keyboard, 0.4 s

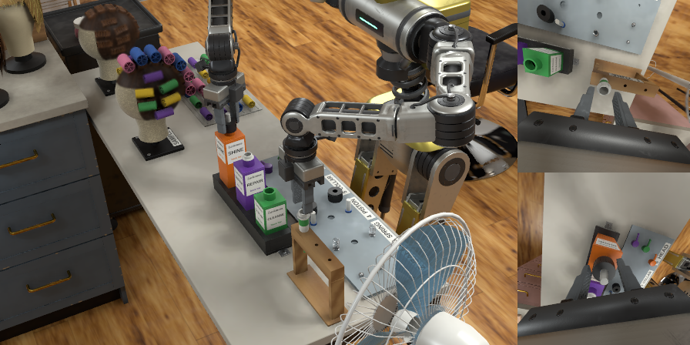R -142 983 1648, 0 100 0, 55 0 83, 46. L 27 978 1297, 0 100 0, 43 0 -90, 34. Base. Camera 1979, -4 57 82, 100 7 0

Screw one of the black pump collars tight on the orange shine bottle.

R> q50
